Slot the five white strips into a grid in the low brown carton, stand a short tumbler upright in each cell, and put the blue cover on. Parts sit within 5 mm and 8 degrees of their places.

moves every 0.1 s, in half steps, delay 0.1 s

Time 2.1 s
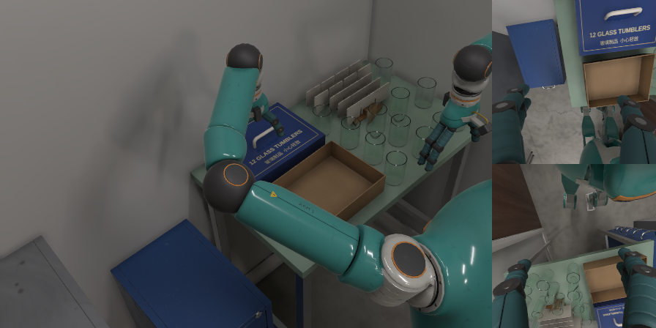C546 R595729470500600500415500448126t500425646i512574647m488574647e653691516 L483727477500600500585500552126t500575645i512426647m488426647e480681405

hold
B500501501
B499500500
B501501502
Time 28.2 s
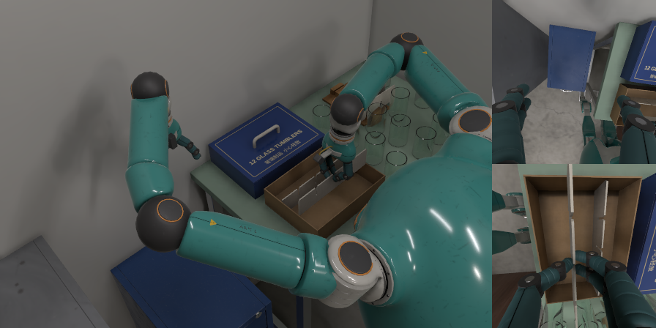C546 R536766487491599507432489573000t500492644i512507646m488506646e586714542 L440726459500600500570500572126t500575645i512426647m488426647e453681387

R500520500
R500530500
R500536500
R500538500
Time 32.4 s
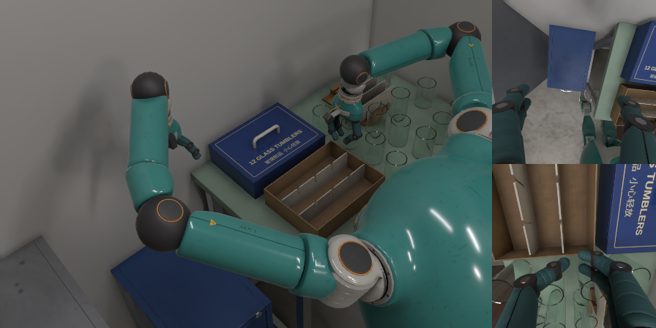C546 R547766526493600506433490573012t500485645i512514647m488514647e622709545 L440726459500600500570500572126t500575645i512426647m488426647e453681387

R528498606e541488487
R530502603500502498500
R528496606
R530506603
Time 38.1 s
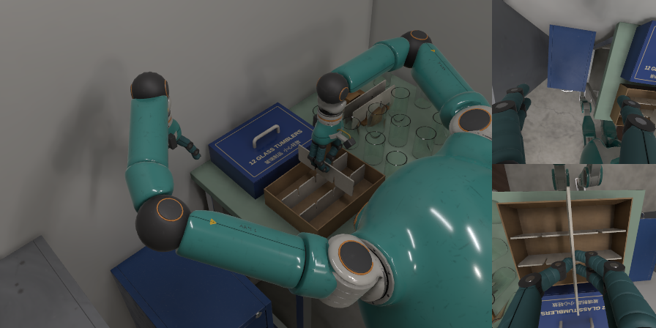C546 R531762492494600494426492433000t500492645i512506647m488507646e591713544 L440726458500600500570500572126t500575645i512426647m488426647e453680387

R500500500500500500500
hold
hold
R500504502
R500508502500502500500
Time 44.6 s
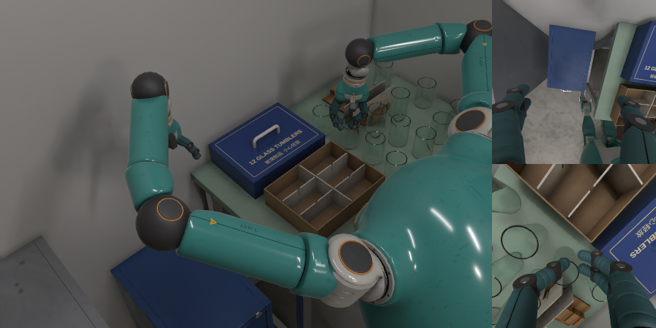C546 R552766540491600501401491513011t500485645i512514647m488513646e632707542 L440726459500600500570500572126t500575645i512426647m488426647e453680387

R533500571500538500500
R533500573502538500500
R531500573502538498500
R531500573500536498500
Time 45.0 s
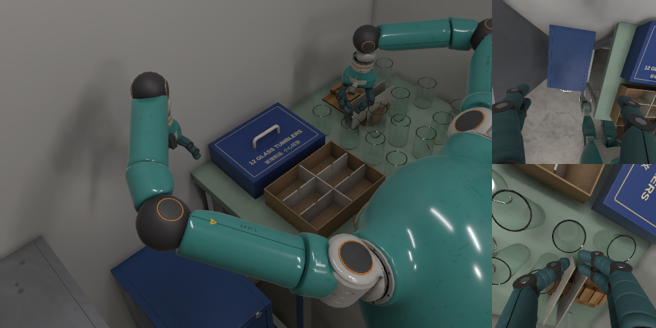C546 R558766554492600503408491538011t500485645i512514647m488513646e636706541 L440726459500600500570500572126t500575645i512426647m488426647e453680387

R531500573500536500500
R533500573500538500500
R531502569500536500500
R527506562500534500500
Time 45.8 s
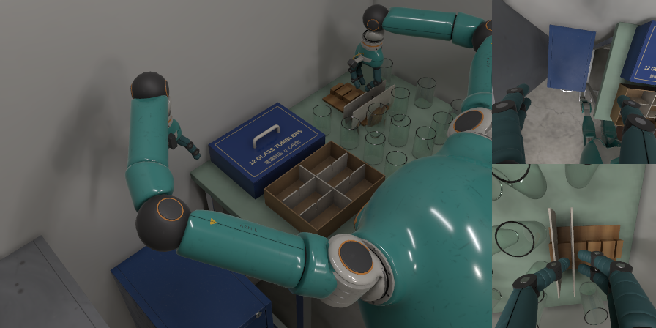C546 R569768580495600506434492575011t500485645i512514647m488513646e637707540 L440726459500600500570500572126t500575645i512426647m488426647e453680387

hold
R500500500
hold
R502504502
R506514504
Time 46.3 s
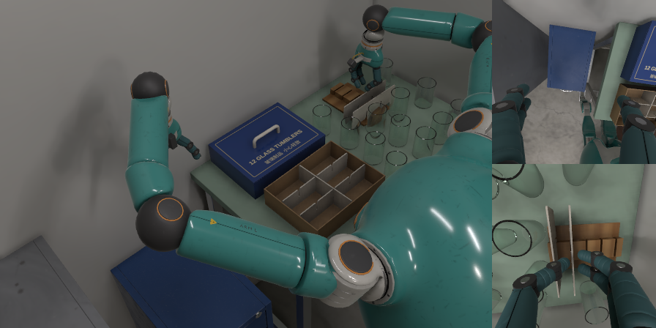C546 R569769581495600506435492575011t500485645i512514647m488513646e637707540 L440726459500600500570500572126t500575645i512426647m488426647e453680387

R510528507e502498500
R509542509
R506544506t500504500i500495500m500495500
R502536502
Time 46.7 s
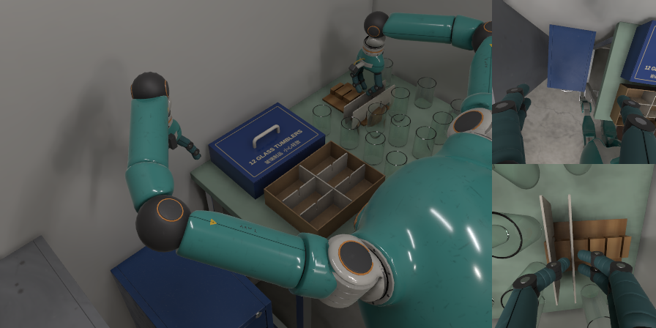C546 R571776582495600506435492575011t500485645i512514647m488513646e637708540 L440726459500600500570500572126t500575645i512426647m488426647e453680387

R500522500t500504500i500495500
R500508500t500504500i500495500m500495500
Rt500504500i500495500m500495500
Rt500502500
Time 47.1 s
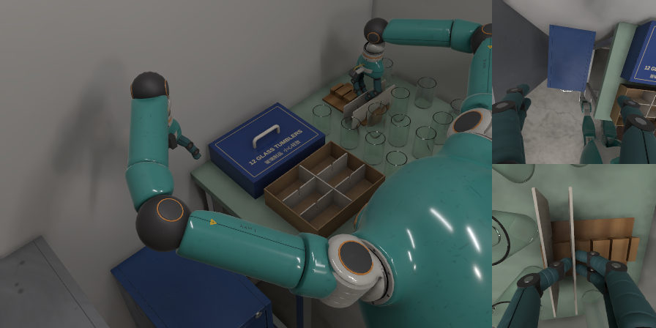C546 R571780582495600506435492575001t500490646i512508647m488507647e637709541 L440726459500600500570500572126t500575645i512426647m488426647e453680387

Rt500505498i500496498m500497498
Rt500510495i500493496m500493496
Rt500515492i500490494m500490494
R500494500
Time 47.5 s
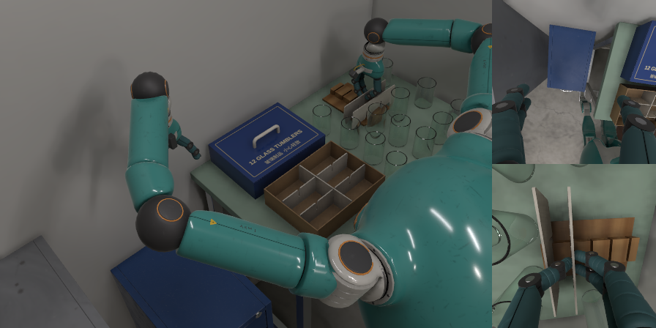C546 R571780582495600506435492575000t500491645i512507646m488507646e637709541 L440726459500600500570500572126t500575645i512426647m488426647e453680387

R500482500t500514493i500489495m500489495
R500462500
R500440498
R495430490500496500500
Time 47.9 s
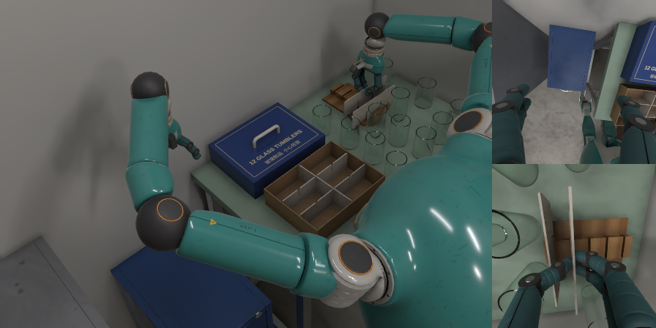C546 R571772582495600506435492575000t500492645i512507646m488506646e638707540 L440726459500600500570500572126t500575645i512426647m488426647e453680387

R488432475500488500500
R477446456500480500500
R467460437500470500500
R460474425500464500500
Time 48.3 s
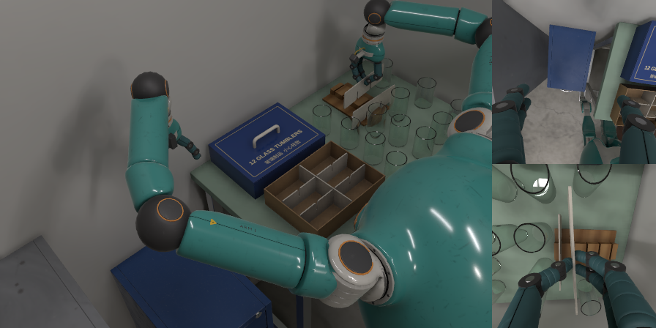C546 R566759573494600506424492565000t500492645i512506646m488506646e638703539 L440726459500600500570500572126t500575645i512426647m488426647e453680387

R458482421500464500500
R458490421498464500500
R458496423498464500500e479498508 Le500500502
R458498423500464500500
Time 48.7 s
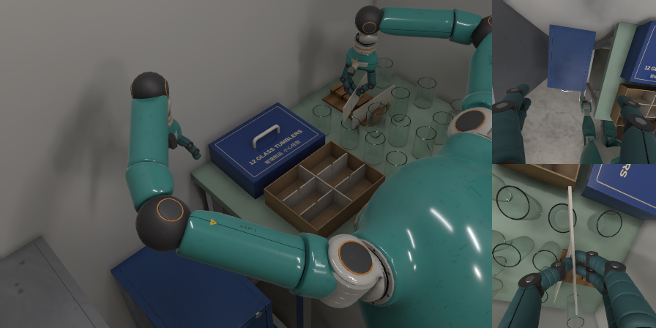C546 R558757557493600504411492544000t500492645i512506646m488506646e636703540 L440726459500600500570500572126t500575645i512426647m488426647e453680387

R458500421500464500500
R458500421498464500500
R458500423498464500500
R458500423500464500500
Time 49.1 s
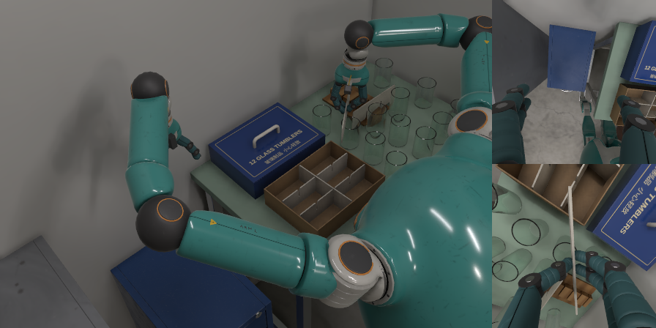C546 R549756540492600502402492518000t500492645i512506646m488506646e629704543 L440726459500600500570500572126t500575645i512426647m488426647e453680387

R458500423500464500500
R460500423498464500500
R460502423498464500500e437506507
R458500423500464500500
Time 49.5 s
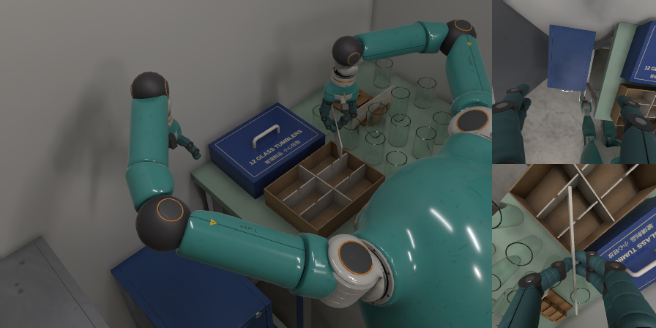C546 R539757520492600499401492487000t500492645i512506646m488506646e613708545 L440726459500600500570500572126t500575645i512426647m488426647e453681387

R458500421500464500500
R458500423500464502500
R458500423498464502500
R458502423498464500500
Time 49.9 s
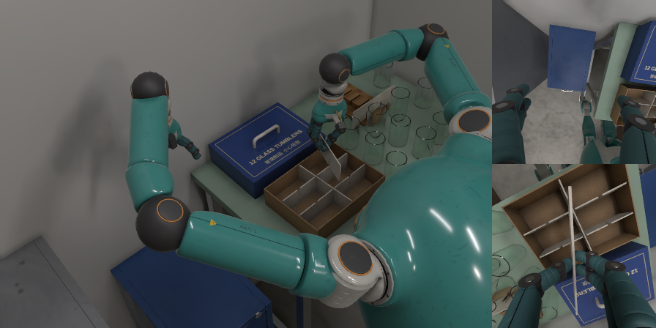C546 R531757505492600498407492463000t500492645i512506646m488506646e601709545 L440726459500600500570500572126t500575645i512426647m488426647e453681387

R458506423500464500500
R460510425500466500500
R465516433500470500500
R474522450500476502500
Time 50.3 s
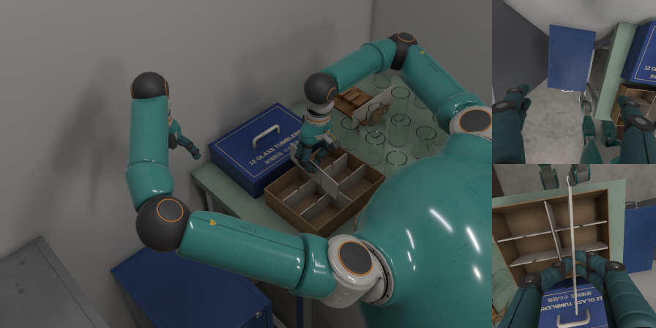C546 R522758487494600495421492440000t500492645i512506646m488506646e582712541 L440726459500600500570500572126t500575645i512426647m488426647e453681387

R486524473498486502500e479508490
R495518490e492504495
R498508498500498500500
hold
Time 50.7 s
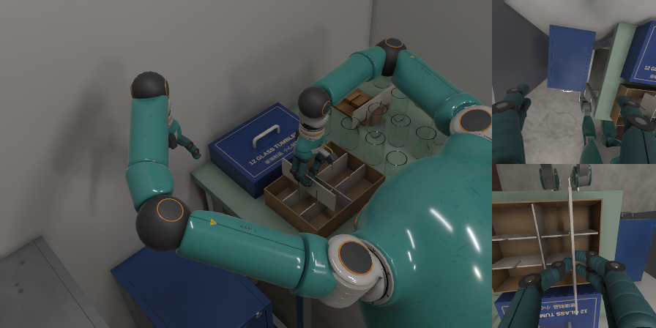C546 R519763482494600494427492433000t500492645i512506646m488506646e575714538 L440726459500600500570500572126t500575645i512426647m488426647e453681387

R500500500
hold
R500504500
R500514502
R500518502
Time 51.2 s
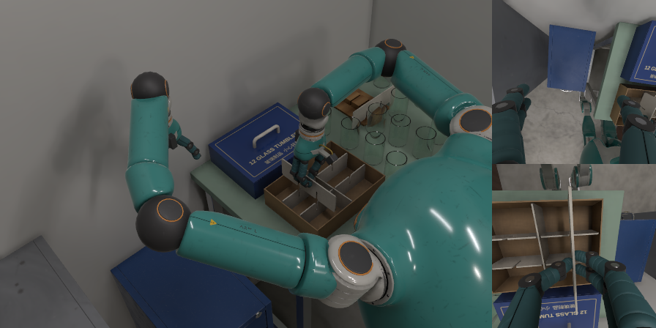C546 R519763482494600494427492433000t500492645i512506646m488506646e575715538 L440726459500600500570500572126t500575645i512426647m488426647e453681387

R500516500
R500516500
R500518500
R500522500
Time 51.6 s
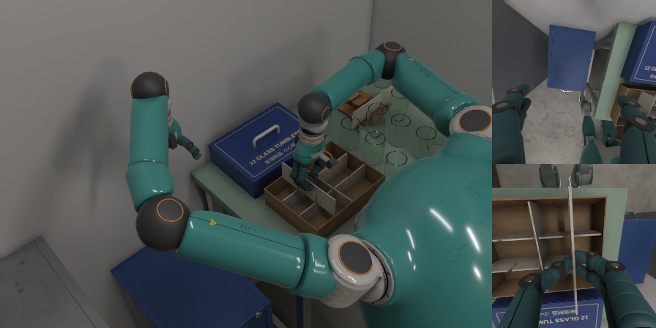C546 R519767482494600494427492433000t500492645i512506646m488506646e575717538 L440726459500600500570500572126t500575645i512426647m488426647e453681387

R500528500
R500532500
R500532500500502500500
R498530500
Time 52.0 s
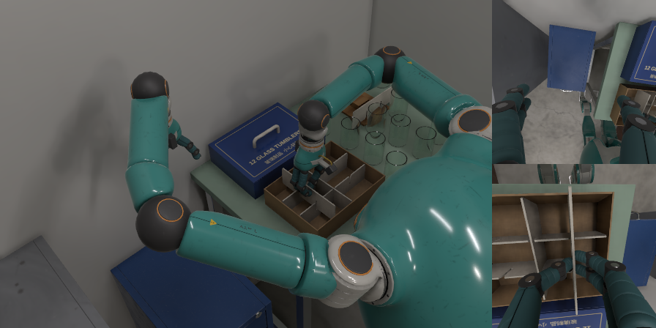C546 R519773482494600494427492433000t500492645i512506646m488506646e575720538 L440726459500600500570500572126t500575645i512426647m488426647e453681387

R498530500
R500526500
R500520500
R500512500
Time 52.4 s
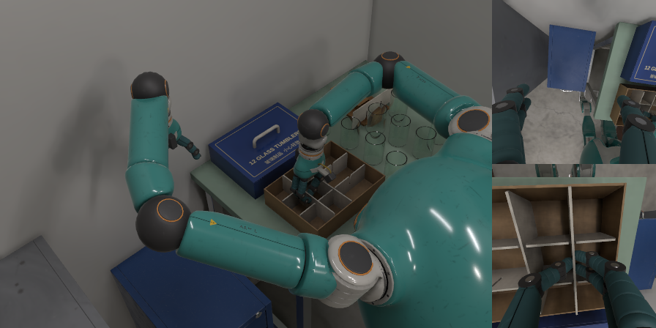C546 R519780482494600494426492433000t500492645i512506646m488506646e576725538 L440726459500600500570500572126t500575645i512426647m488426647e453681387

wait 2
Rt500510495i500492497m500492497
Rt500504499i500497499m500497499
Rt500499500i500501500m500501500
Rt500498500i500502500m500502500
R500502500t500497500i500503500m500503500
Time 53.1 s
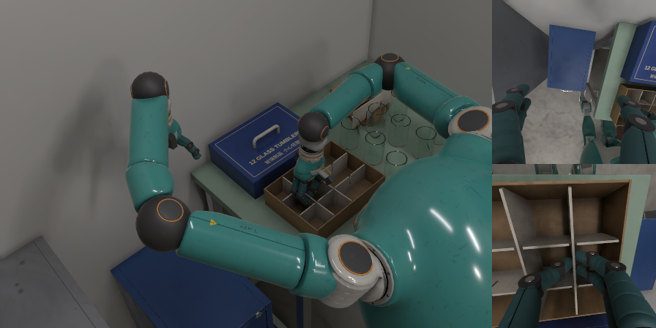C546 R519780482494600494426491433000t500490645i512508647m488508646e576725538 L440726459500600500570500572126t500575645i512426647m488426647e453681387

Rt500497500i500503500m500503500
hold
Rt500498500i500503500m500503500
Ri500503500m500503500
Rt500499500
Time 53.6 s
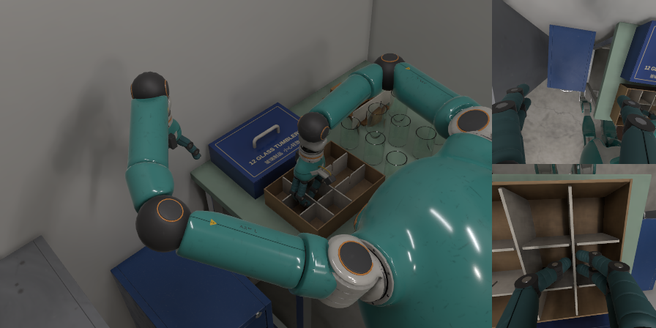C546 R519781482494600494426491433008t500487645i512512646m488512646e576725538 L440726459500600500570500572126t500575645i512426647m488426647e453681387

R500498500t500499500
R500488500
R500474502
R504460506500502500500
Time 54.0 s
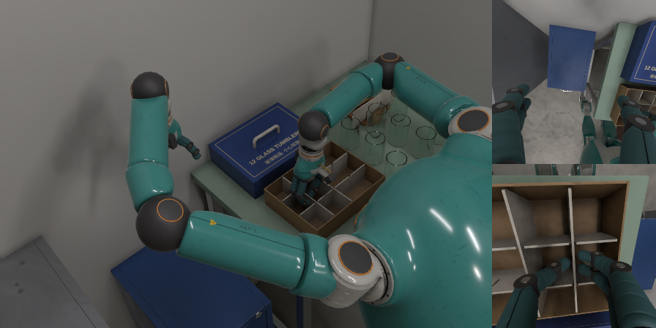C546 R519778482494600494426491433010t500486645i512513647m488513646e576724538 L440726459500600500570500572126t500575645i512426647m488426647e453681387

R511452513500506500500
R523456534500518500500
R536466557500528500500
R543478569500534500500
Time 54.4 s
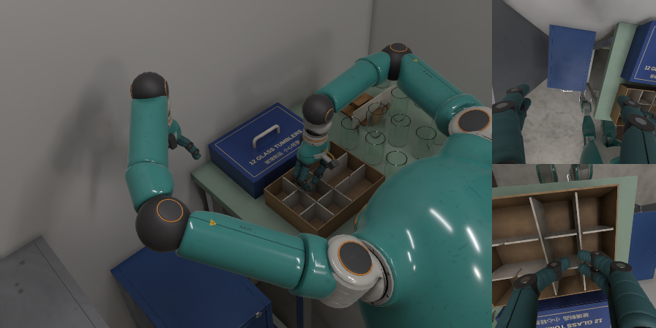C546 R524769490492600495418491443011t500486645i512513647m488513646e584718542 L440726458500600500570500572126t500575645i512426647m488426647e453681387

R545488572500538498500
R547492572500538498500e585478517
R547494572500536500500
R546498574500536500500
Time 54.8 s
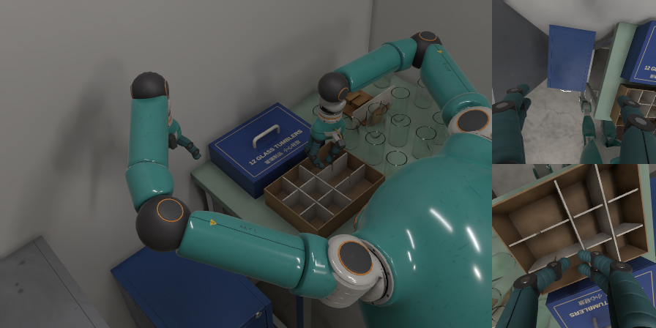C546 R534766506492600497405491469011t500486645i512513647m488513646e603714546 L440726459500600500570500572126t500575645i512426647m488426647e453681387

R546500574500538500500
R545500574500538500500
R545500574500536500500
R545500574500536498500
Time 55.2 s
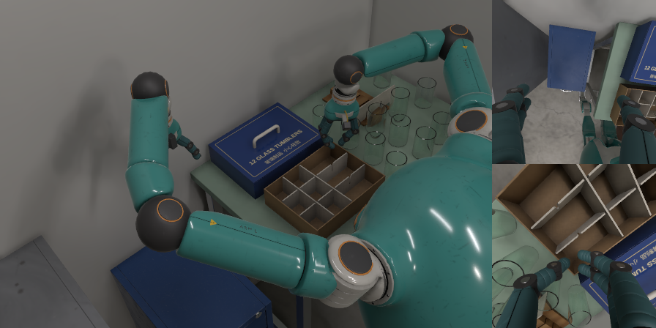C546 R542766521491600499401491493011t500486645i512513647m488513646e616712546 L440726459500600500570500572126t500575645i512426647m488426647e453681387

R545500574500538498500
R545500572500538500500
R547498572500536500500
R546498574500536500500
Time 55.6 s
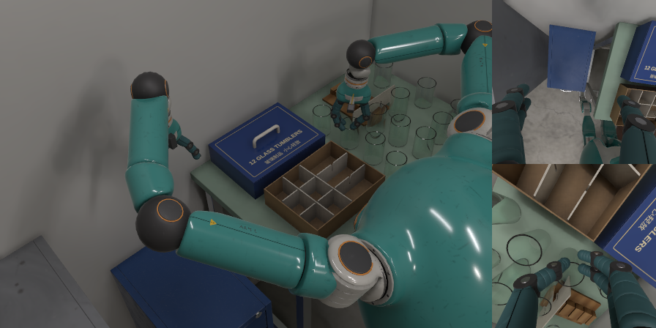C546 R552766537492600501403492522011t500486645i512513647m488513646e630708543 L440726459500600500570500572126t500575645i512426647m488426647e453681387

R545500574502538500500
R545502574502538500500
R545500574500536500500
R547500572500536498500
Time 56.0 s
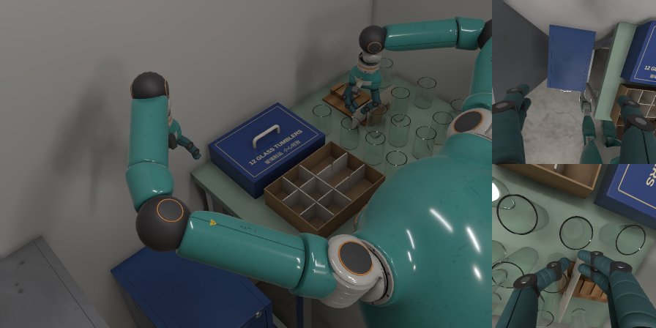C546 R564766556493600504415492551011t500486645i512513647m488513646e641704538 L440726459500600500570500572126t500575645i512426647m488426647e453681387

R545502572500536498500e517484489
R541504567500534500500e511488493
R536504559502530500500
R527510540500520500500
